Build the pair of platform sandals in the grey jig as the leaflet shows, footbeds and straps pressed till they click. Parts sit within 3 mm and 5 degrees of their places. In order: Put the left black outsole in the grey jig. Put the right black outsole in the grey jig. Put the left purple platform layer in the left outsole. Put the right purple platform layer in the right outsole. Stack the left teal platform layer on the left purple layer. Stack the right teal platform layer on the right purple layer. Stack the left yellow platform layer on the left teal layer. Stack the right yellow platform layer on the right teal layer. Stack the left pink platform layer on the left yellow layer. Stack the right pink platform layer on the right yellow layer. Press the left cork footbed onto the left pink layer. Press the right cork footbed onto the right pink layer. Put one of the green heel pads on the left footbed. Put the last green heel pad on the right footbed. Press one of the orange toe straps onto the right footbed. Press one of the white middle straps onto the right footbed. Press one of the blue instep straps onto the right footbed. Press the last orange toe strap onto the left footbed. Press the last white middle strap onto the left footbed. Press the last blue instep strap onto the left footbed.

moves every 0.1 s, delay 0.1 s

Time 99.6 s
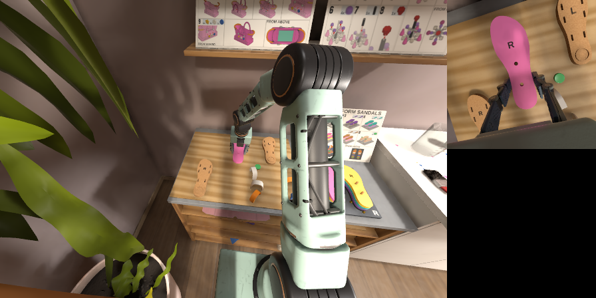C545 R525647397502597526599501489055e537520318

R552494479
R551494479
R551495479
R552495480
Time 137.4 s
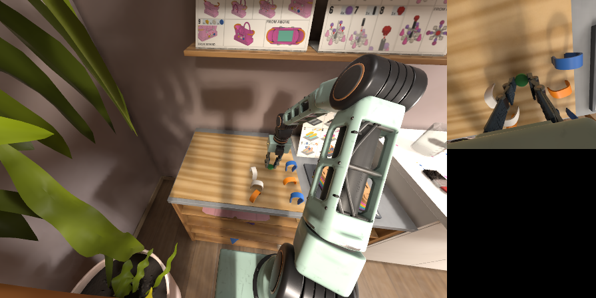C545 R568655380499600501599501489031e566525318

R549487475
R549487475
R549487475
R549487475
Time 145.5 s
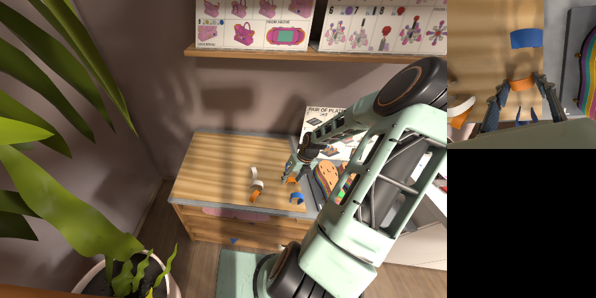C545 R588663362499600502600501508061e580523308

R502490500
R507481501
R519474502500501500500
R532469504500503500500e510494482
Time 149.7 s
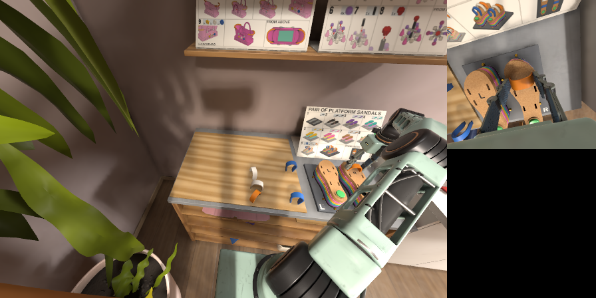C545 R667646371499600502599501488059e608556308

hold
hold
hold
R500501500
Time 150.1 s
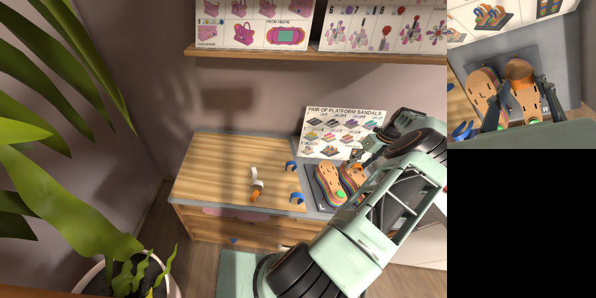C545 R666645371499600503599501488059e608555307

R500503501499500500518
hold
R499501500
hold
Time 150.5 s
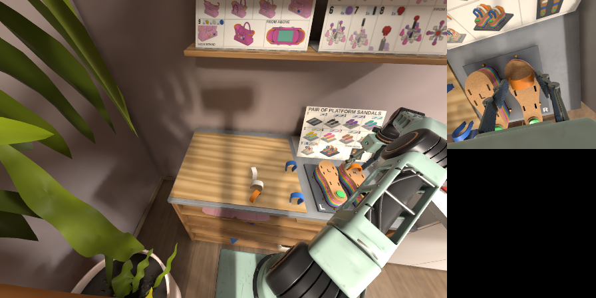C545 R667645372499600502599501488078e608556308

R499500499
R499490499
R495480499
R483477498500501500500e493472490
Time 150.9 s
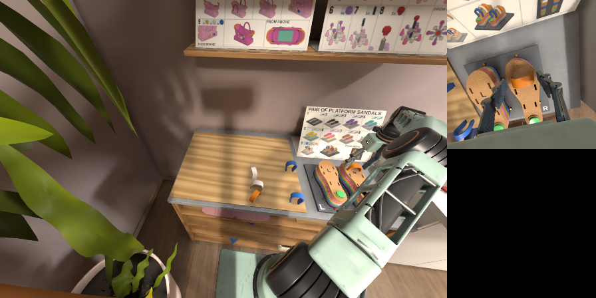C545 R666643371499600502599501488078e608556308

R468480496e488460485
R455489494500501500500
R448497493
R446503492499502501500
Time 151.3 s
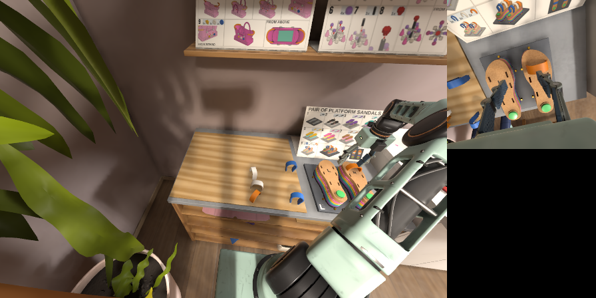C545 R651636370500600502599500487078e602540302

R445505492
R443506492500501501500
R444505492500501501500
R444505492499502501500
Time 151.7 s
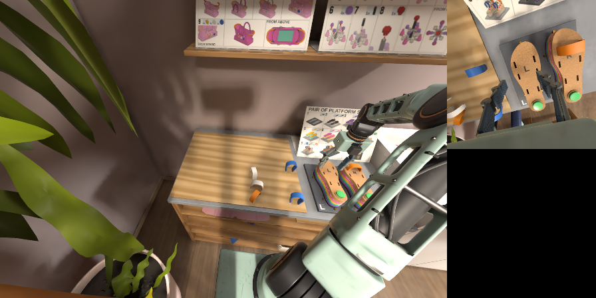C545 R627638366500600502599500485078e592525299

R444506493
R443506493
R444505493500501501500e479486497
R444505493500502501500e479488498
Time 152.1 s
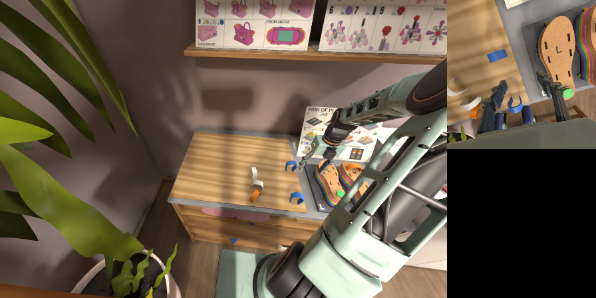C545 R602640362500600501599500483078e580516297

R444506493e478489500
R444505493499501501500e477491502
R444505493499501501500e477492502
R444505493e478493503
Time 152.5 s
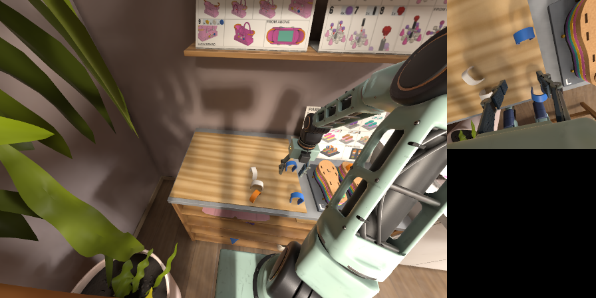C545 R578643359500600501598500481078e570511297

R444506493500501500500e478494503
R446505493500502500500
R449505493
R461504495499501501500
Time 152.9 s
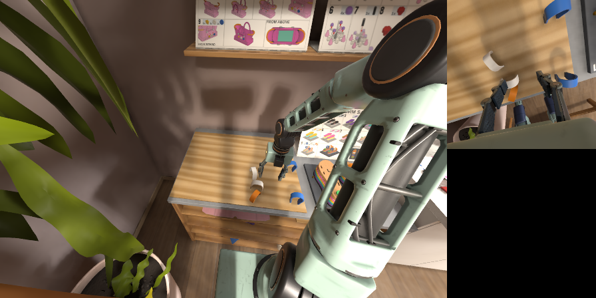C545 R554645356501600501598500479078e560508298

R474503497
R487501499
hold
R500500500
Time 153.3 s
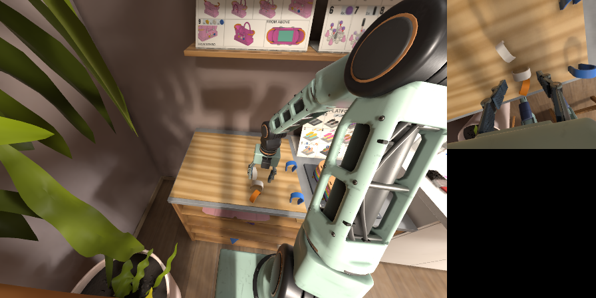C545 R544646354500600500598500478078e554508300

hold
R500502500
R500510500
R500520500
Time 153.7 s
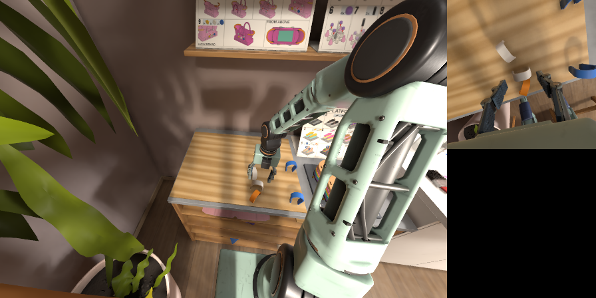C545 R544647355500600500598500478078e555508300

R499530500
R499535499
R499528499
R500518500
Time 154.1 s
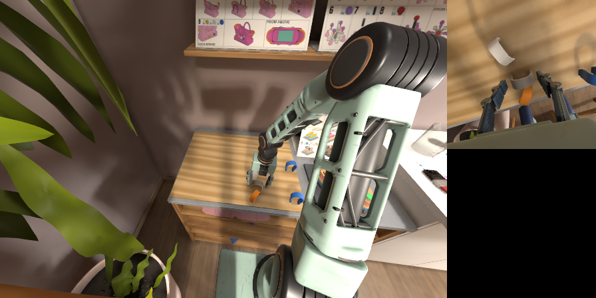C545 R544660354500600499598500478078e555514309

R500508500
R500502500
R500500500
R500500500500500500460
R500500500500500500460
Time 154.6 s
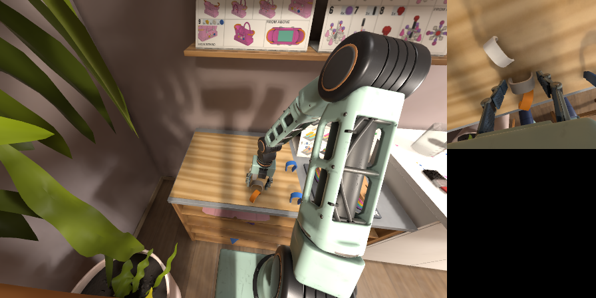C545 R544663354500600500598500478078e555516313

R500500500500500500460
R500500500500500500460
R500500500500500500490
R500500500500500500490
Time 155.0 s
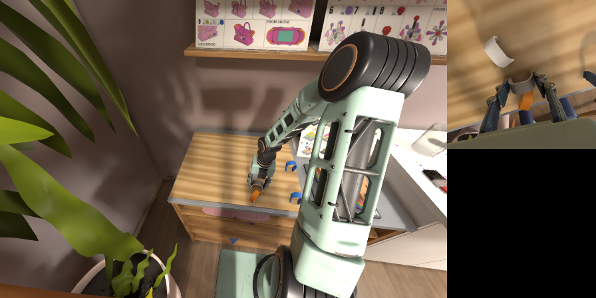C545 R544663354500600500598500478061e555516313

R501498500500500500490
R504491501
R509483501
R525480501500499500500
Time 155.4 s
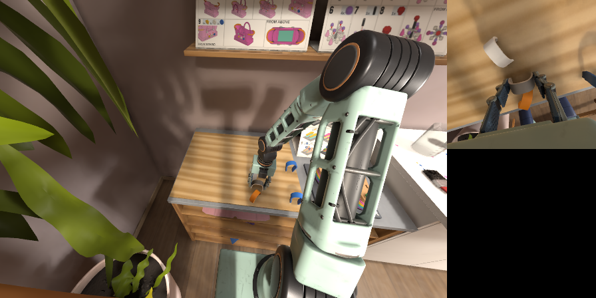C545 R545661354500600500598500478061e555516311

R540482502
R549484503500499501500
R552485503
R553487502500499500500
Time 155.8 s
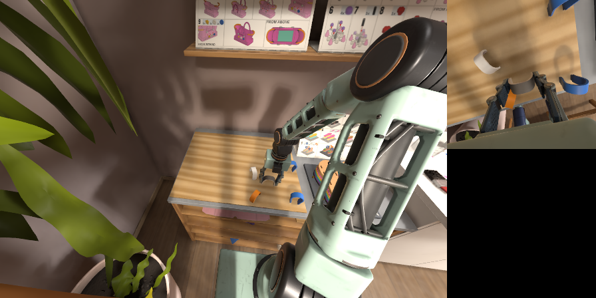C545 R560653355499600500598501480061e563512304

R555487502500498499500
R554487502e523503488
R553486503500499499500
R553486503500499500500
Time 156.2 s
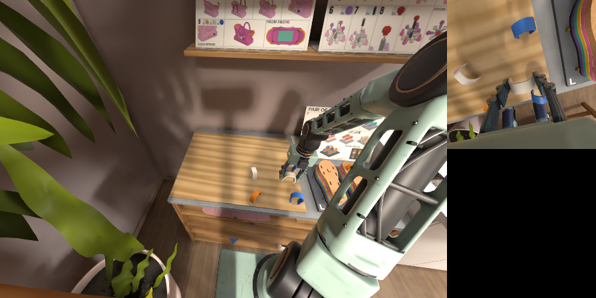C545 R583647357499600500598501482061e574513298

R553487503500499500500
R554488503
R554489503500499499500
R554493503500498499500
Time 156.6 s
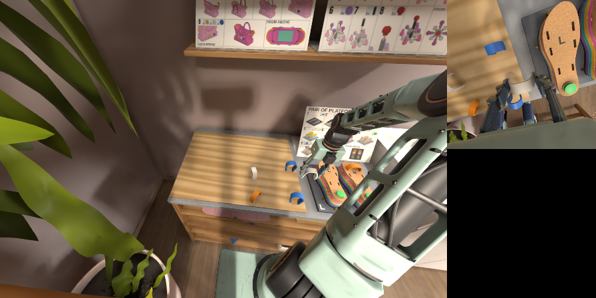C545 R606641358498600500599502483061e583516295

R555496503
R555499503501499500500
R554500503501499499500e527524501
R554501503500498499500
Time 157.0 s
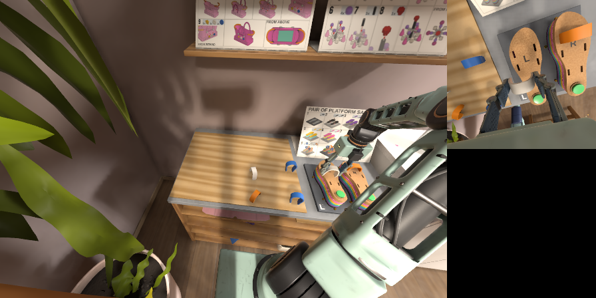C545 R630639360498600500599502485061e593524295

R555501503
R554503503500499499500
R550504503501499499500
R537505503501499499500
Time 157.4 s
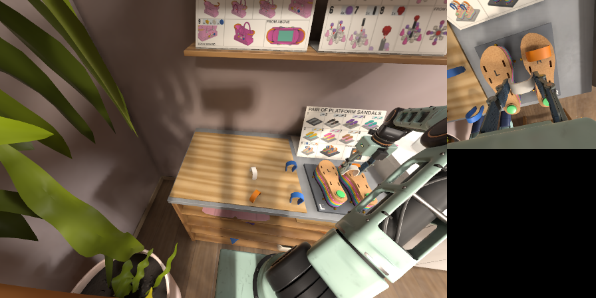C545 R654640361498600500599502487061e604538297

R524505502
R512502501
hold
hold
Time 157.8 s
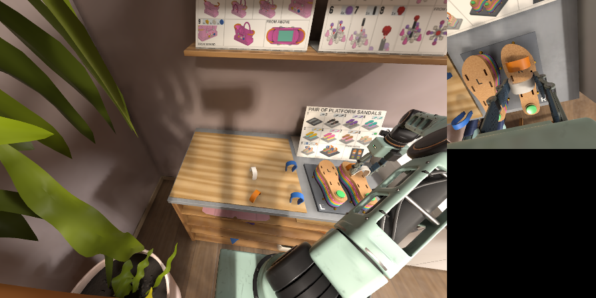C545 R665642362498600501599502488061e609547300

hold
R500505501
R499509502
R499509502
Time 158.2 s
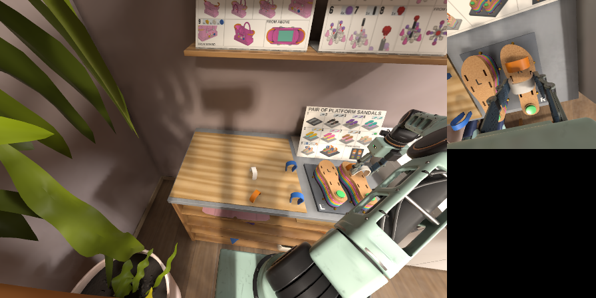C545 R666642362499600501599501488061e609547300

R500507501
R500505500
hold
hold
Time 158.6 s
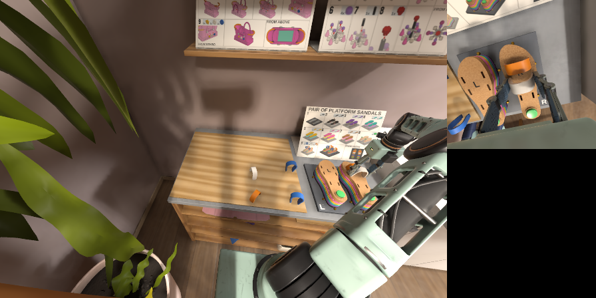C545 R665645362499600501599501488061e609549301

hold
R500506500500500501500
R500512500
R500515500
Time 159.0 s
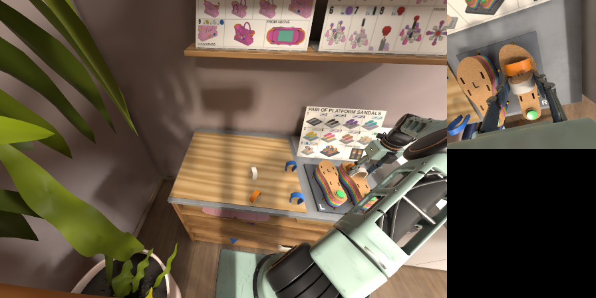C545 R666646363498600501599502488061e610549301

R500519501
R500520501
hold
R500514501
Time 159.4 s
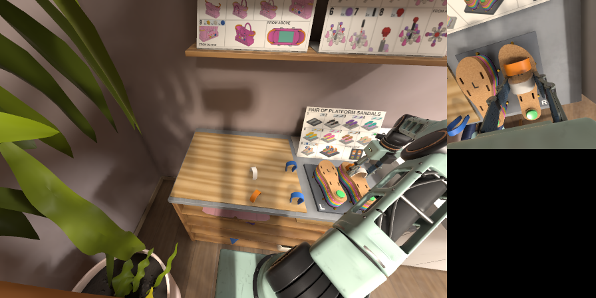C545 R667646363499600501599501488061e611550302

R500507501
R500501501
R500496501
R500495501
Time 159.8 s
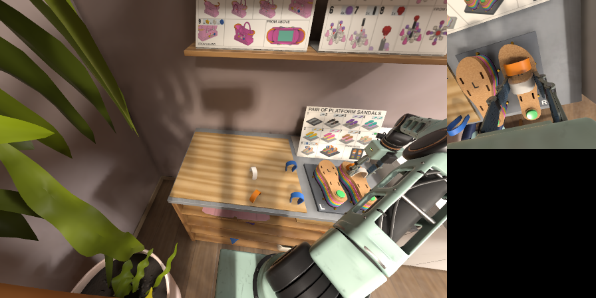C545 R666646362499600501599501488061e609549301

R500495500
hold
hold
hold
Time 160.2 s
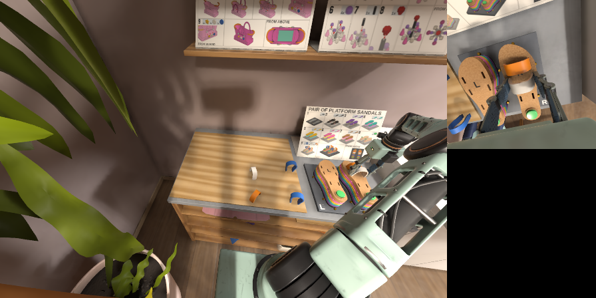C545 R665645363498600501599502488061e610549300

R500501499499500500500
R499503498
hold
R500500499500500500517
hold
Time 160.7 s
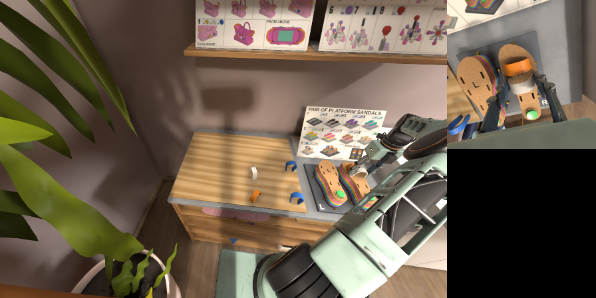C545 R665646362498600501599502488061e610549300

hold
hold
R499499500
R499491500
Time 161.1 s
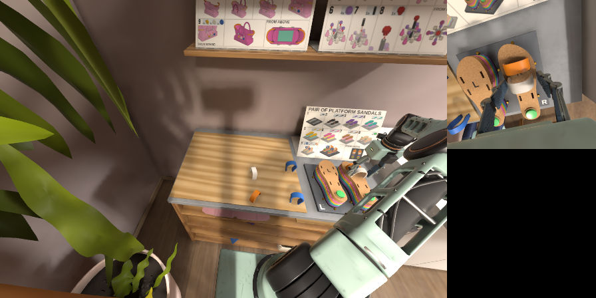C545 R666646362498600501599502488078e610549301

R499481500
R496471499
R489466497500500500496
R476474492500501500500
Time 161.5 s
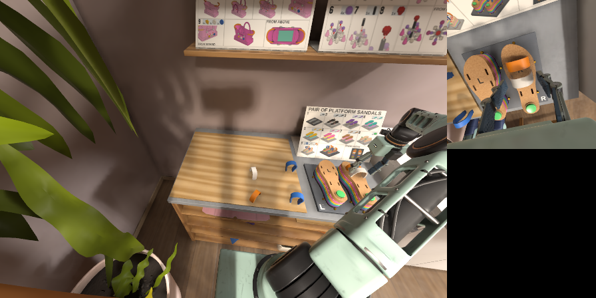C545 R665639362498600501599502488078e608545300

R463486487500502500500e482461483
R455497485499503500500e480462481
R451502484499503500500e478466483
R450506484500503501500e476470486
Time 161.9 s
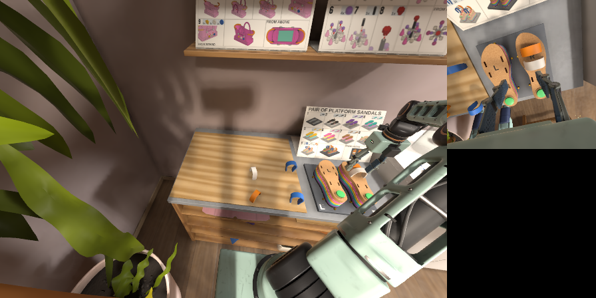C545 R650631357499600501599501485074e600529293

R450507484500502501500e476474489
R451508485500502501500
R450509485500502501500
R450508484499503501500
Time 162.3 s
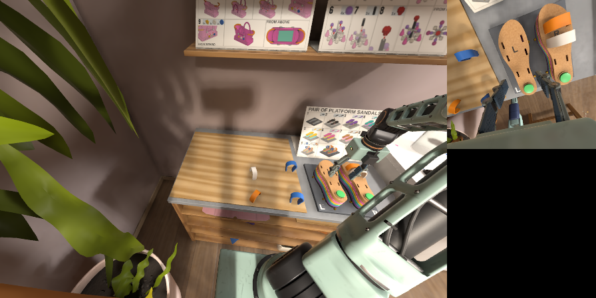C545 R629634350499600501598501482074e589517287

R451508484499503500500
R451508485500502500500
R451508485500502501500
R453508485500503501500
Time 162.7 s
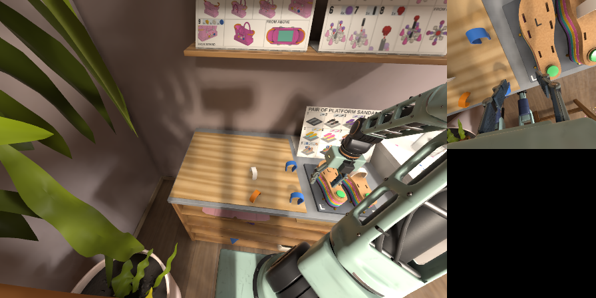C545 R607638343500600501598500478074e578509284

R457507487
R466505490499502501500
R477504493
R490502497
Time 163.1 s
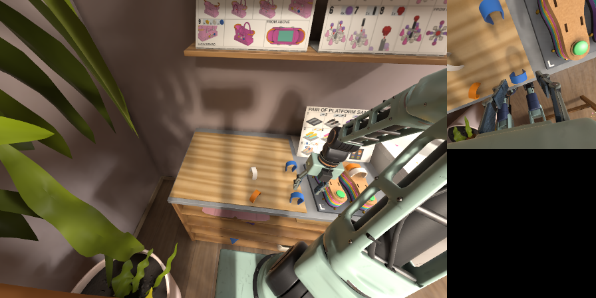C545 R589641337500600501597500474074e569505283

R497501499
R500500500500500500500
hold
hold
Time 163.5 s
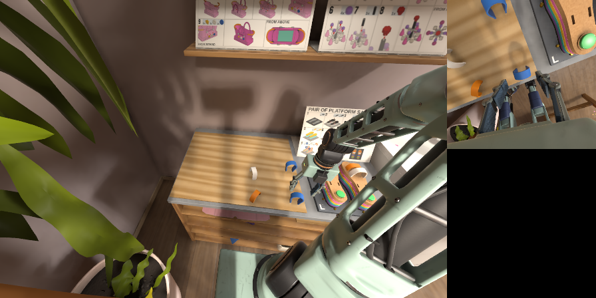C545 R586641336500600500597500474074e568504283

R500510500
R501521501
R501531501
R501535500
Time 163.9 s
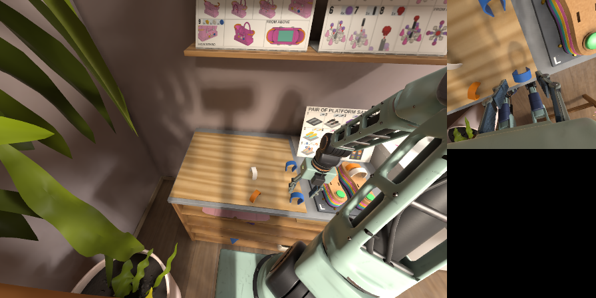C545 R587647337500600500597500474074e570506286

R500529500
R500519500
R500509500
hold
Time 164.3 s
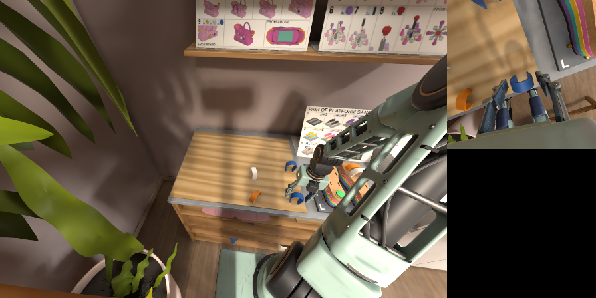C545 R586658337499600500597501474074e575512294

hold
R500499500500500500460
R500500500500500500460
R500500500500500500460
R500500500500500500460
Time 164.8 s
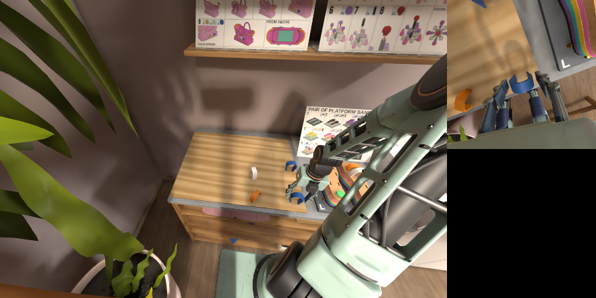C545 R587658337499600500597501474067e576512294

R500500500500500500460
R500500500500500500490
R500500500500500500490
R500500500500500500490
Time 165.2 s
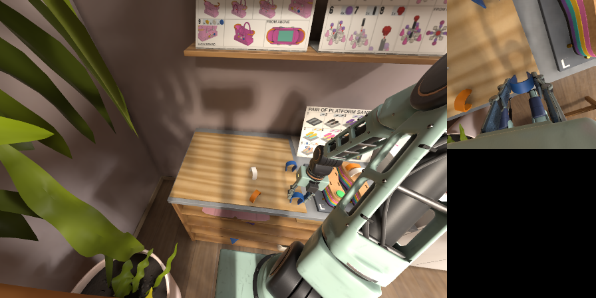C545 R587658337499600500597501474053e576512294

R500498500e502499497
R502491500e501496491
R507482500500499500500
R519474503
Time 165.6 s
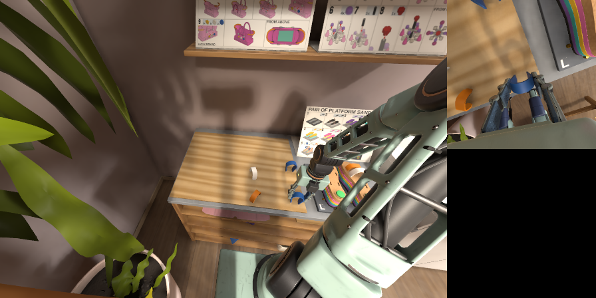C545 R587657336500600500597500474053e576511293

R532469505500498500500
R541468506
R543470505500498500500
R544472506500497500500
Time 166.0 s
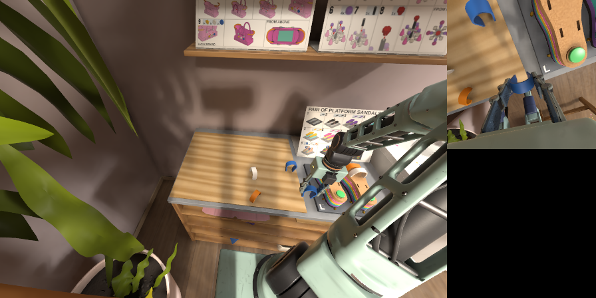C545 R599644338500600500597500476053e577508285

R545475506500497500500
R549483507500498500500
R551491507500498500500
R552498507500497500500
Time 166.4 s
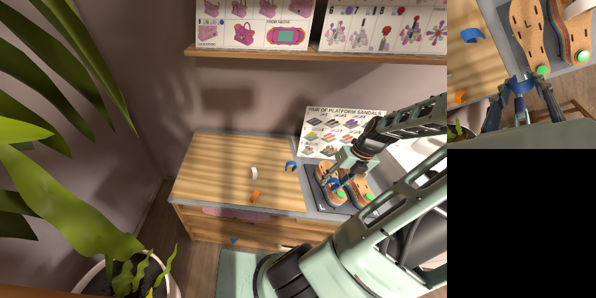C545 R619634341499600500598501480053e583511282

R552500507500497499500e529522504
R553502507500497499500
R552503507501497499500
R550506507501497499500
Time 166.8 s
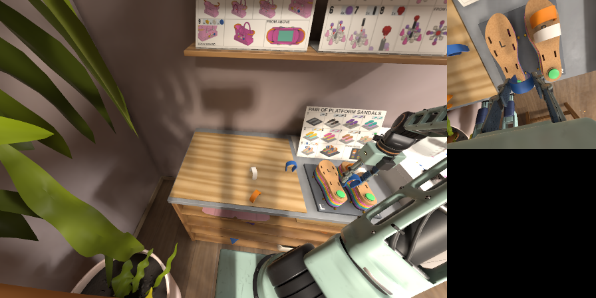C545 R642633345498600500599502485053e596521284

R546507506
R536507505500499499500
R523506504500499499500
R511503502
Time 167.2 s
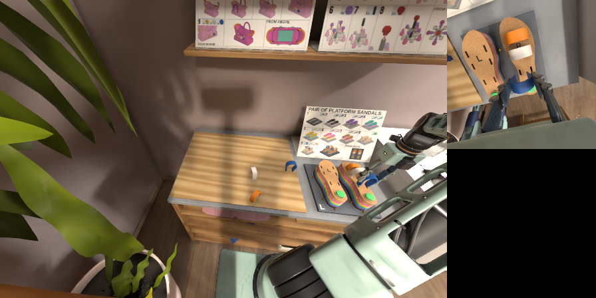C545 R661636347498600500599502487053e606533288

hold
R500500500
hold
hold
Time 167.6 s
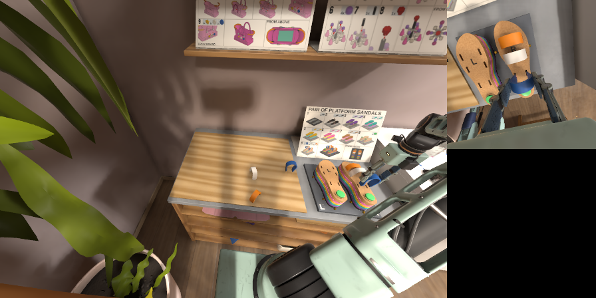C545 R664637348499600501599501488053e607535289

R499504501
R498508502
R498509502500499499500
R499508501
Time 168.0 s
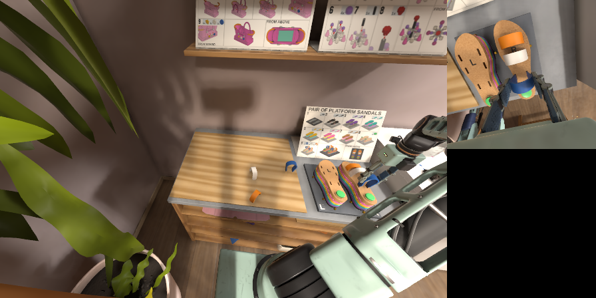C545 R664639348499600501599501488053e607536290

R500504500500500500500
hold
hold
hold
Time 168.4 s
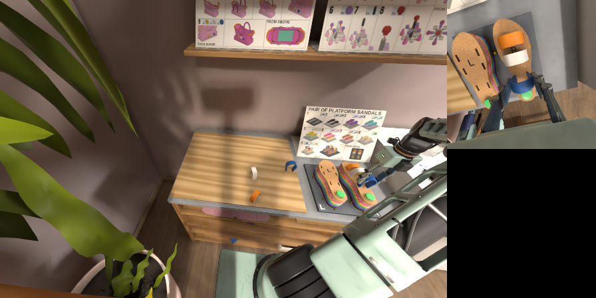C545 R663641348499600500599501489053e608537290

R500506500
R500512500
R500515501
R500518501499500500500
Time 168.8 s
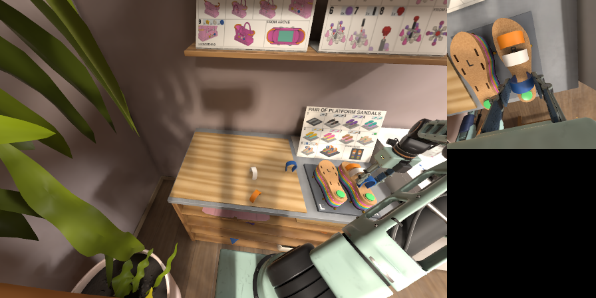C545 R664642349499600501599501488053e608537291

R500519501
R500518501
R500513501
R500506501
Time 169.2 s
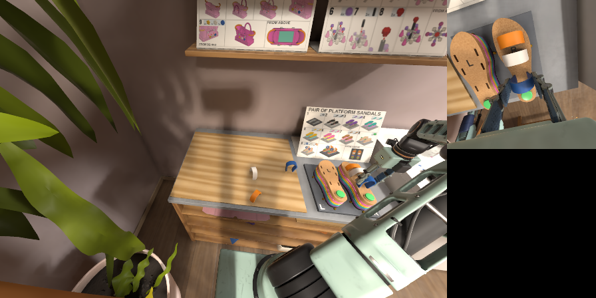C545 R664642349499600501599501488053e609538291

R500500501
R500495501
R500494501
hold
